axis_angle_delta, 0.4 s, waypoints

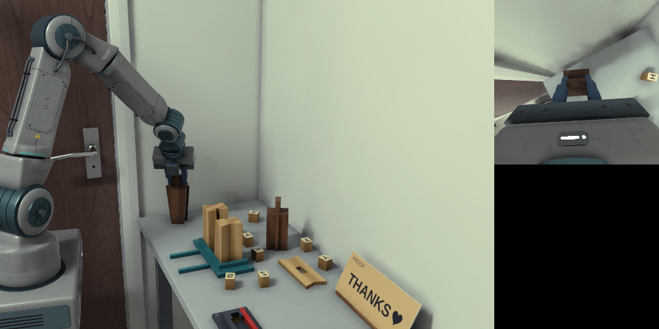R 444 308 129, 14 49 -86, 96 -26 1, 32. Camera 257 -1215 703, 24 91 -33, 97 -25 1

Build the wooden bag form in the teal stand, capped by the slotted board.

position: 0.4 -3.6 10.5; rotation: 0.43 -0.52 -0.74 24.3; gripper: 1.9
